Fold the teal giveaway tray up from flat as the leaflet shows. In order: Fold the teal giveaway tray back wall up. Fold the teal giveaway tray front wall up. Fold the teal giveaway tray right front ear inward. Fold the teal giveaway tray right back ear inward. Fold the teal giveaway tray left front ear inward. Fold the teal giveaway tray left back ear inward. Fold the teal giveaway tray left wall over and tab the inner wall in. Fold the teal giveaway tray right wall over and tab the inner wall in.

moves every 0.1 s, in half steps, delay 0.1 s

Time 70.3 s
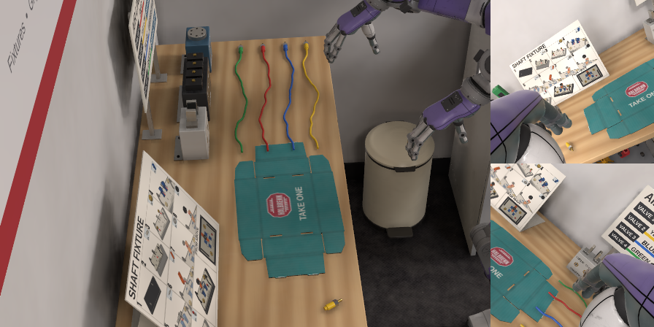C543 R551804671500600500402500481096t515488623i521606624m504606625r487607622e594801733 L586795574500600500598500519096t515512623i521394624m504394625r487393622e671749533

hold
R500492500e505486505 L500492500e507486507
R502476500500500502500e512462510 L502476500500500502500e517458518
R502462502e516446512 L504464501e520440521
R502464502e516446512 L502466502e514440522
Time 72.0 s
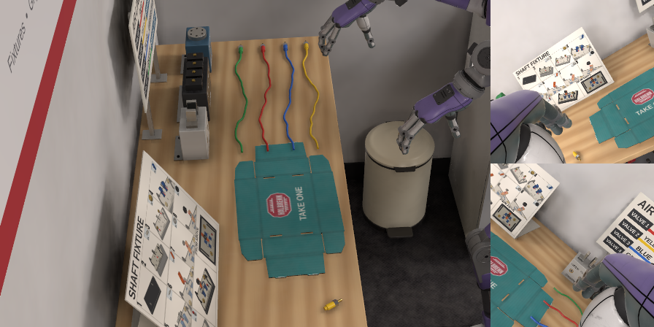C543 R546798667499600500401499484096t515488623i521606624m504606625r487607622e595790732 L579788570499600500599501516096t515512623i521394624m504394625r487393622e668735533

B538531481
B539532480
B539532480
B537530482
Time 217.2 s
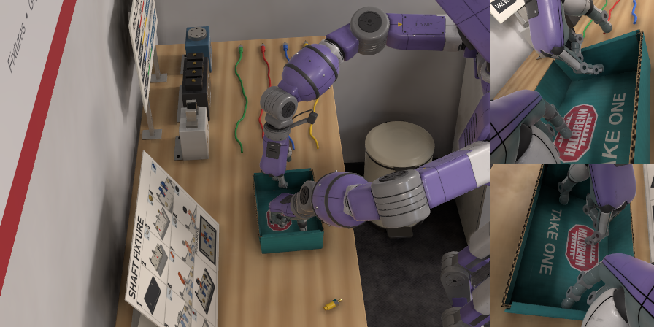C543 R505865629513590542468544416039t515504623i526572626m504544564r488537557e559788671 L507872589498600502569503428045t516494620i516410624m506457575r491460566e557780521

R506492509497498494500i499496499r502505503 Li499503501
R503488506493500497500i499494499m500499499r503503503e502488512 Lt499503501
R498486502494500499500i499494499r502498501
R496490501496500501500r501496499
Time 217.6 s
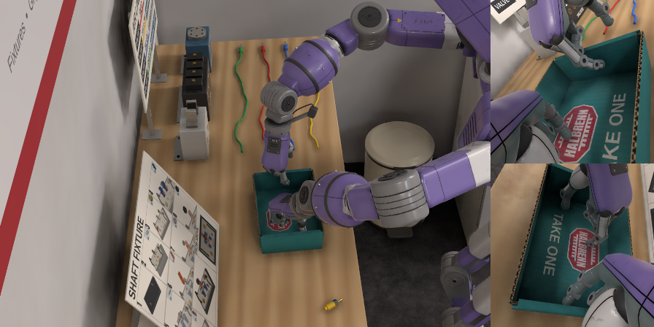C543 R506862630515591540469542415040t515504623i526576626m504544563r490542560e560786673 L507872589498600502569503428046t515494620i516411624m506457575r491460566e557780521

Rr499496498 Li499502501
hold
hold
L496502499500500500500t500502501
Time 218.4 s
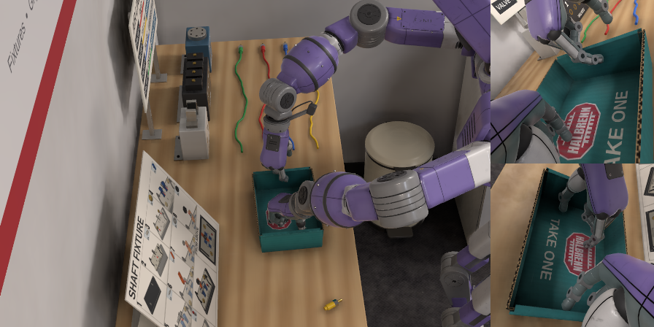C543 R505861630514591538469541414038t515504623i525571625m504543563r490538559e560785674 L506871589498600502569503428046t515496621i515413625m506457575r491460566e558780520

hold
Lt500499501
Lt501499500
L500500500
Lt500499500
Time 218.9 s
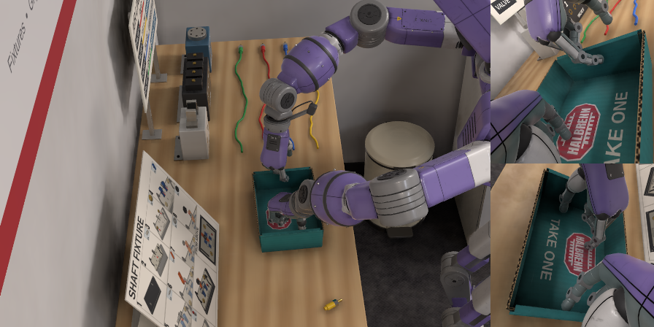C543 R506861629514591538469541414037t515504623i525570625m504543563r490538559e560785674 L506871589498600502569503428046t514495623i515411624m506457575r491460566e557779521

Lt501500500
Lt500501500
R502502500 Lt500502501i500499502
R504496497490502504500 Lt500503502i501498502
R505486491479506507500 Li500499501
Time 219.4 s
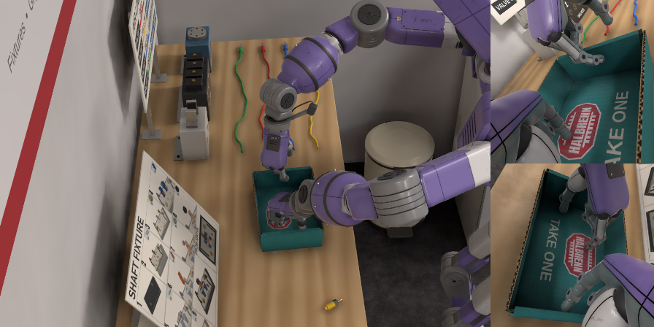C543 R506861629514591538469541414037t515504623i525570625m504543563r490538559e560785674 L506871589498600502569503428047t515495623i515410624m506457575r491460566e558779521

R507466493473512510500 L504486497495500497500t501502501
R509448494472516513500 L507466491
R514438510474520512500e531462570 L507440491t500501500
R519442527481522509500 L503424493500498498500t499500500
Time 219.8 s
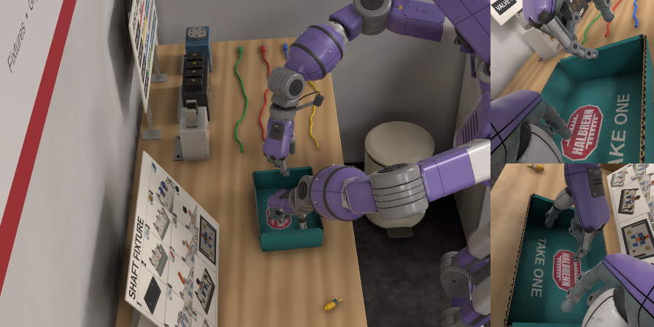C543 R507855628510597523461525411037t515504623i525569625m504543563r490538559e564781686 L506868589499600501569501428050t515498625i515409625m506457575r491460566e558775521

R518444538487522508500 L504418489
R518446540487522508500 L511422478e539466467
R518444540487522508500 L519434456500496500500
R520444539487522506500 L526448437500494500500
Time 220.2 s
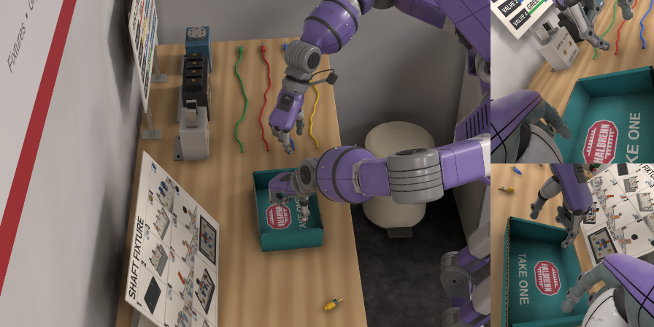C543 R510841634504600507443508418037t515504623i525569625m504543563r490538559e573772701 L508850585499600500570501428050t515498625i515409625m506457575r491460566e565764517

R514460526490516504500 L529454427500494498500
R506486509 L531458426500494498500
Re504488499 L531460424500494498500
R498502500500500500500 L529460425498494498500
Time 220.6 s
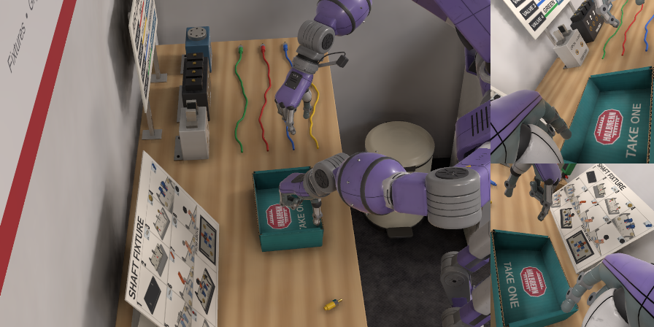C543 R513832639500600500434500425037t515504623i525569625m504543563r490538559e580768709 L514839570499600501573501432050t515498625i515409625m506457575r491460566e580765503

R500502500 L520474448498496498500
L509492480
hold
hold
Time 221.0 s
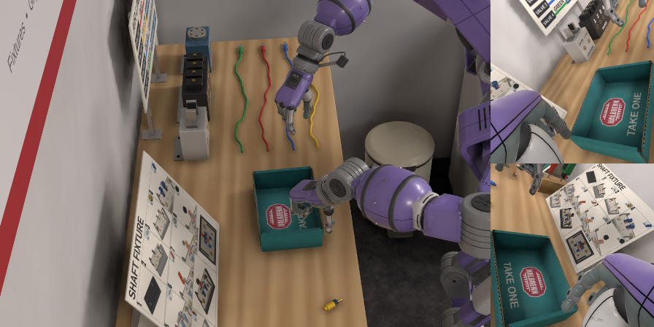C543 R513832639500600500434500425037t515504623i525569625m504543563r490538559e580768708 L519833559500600500575501434050t515498625i515409625m506457575r491460566e591772494

hold
hold
R502500500
R504498501 L502498500
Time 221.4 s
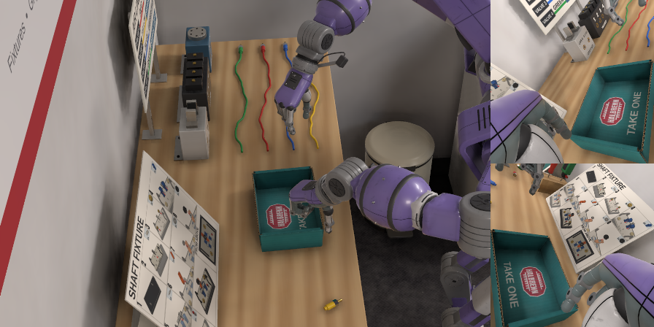C543 R513832639500600500434500425037t515504623i525569625m504543563r490538559e580768708 L519833559500600500575500434050t515498625i515409625m506457575r491460566e591771495

L504498499
hold
hold
hold
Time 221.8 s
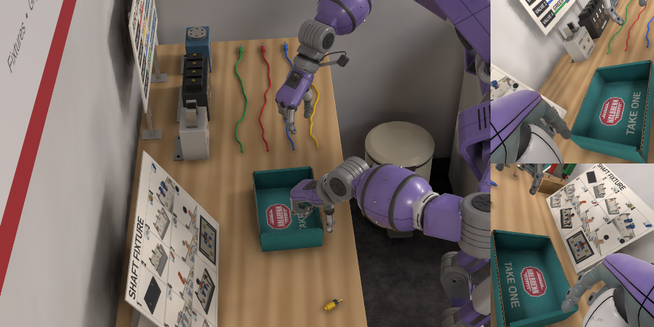C543 R514832639500600500434500425037t515504623i525569625m504543563r490538559e581767709 L519832559500600500575500434050t515498625i515409625m506457575r491460566e592772494

hold
hold
hold
hold
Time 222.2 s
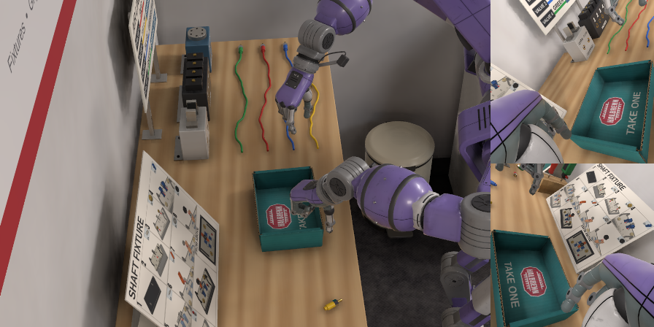C543 R514832639500600500434500425037t515504623i525569625m504543563r490538559e581767709 L519832559500600500575500434050t515498625i515409625m506457575r491460566e592772494

hold
hold
hold
hold
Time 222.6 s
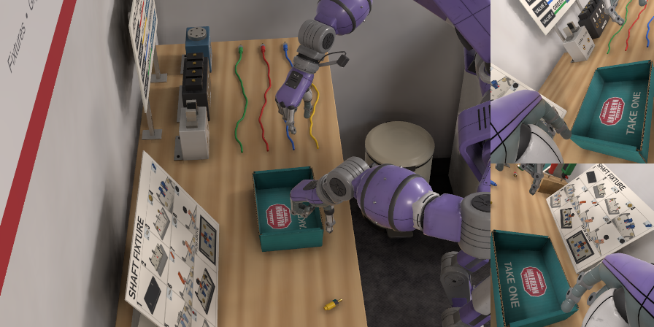C543 R514832639500600500434500425037t515504623i525569625m504543563r490538559e581767709 L519832559500600500575500434050t515498625i515409625m506457575r491460566e592772494

done
